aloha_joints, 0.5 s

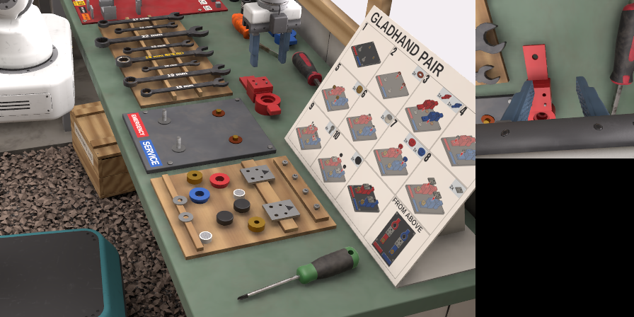R joints 11 32 104 0 44 70, 577 -104 70, 0 -1 -100, 99 15 0, 54. Torso joints 500. Base. Camera 193 -1447 775, 20 80 -57, 98 -20 5
[0.197, 0.551, 1.816, -0.007, 0.774, 1.227, 0.49, 0.500, 0.000, 0.000, 0.000]

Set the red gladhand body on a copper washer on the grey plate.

[0.261, 0.524, 1.846, -0.008, 0.771, 1.182, 0.49, 0.500, 0.000, 0.000, 0.000]
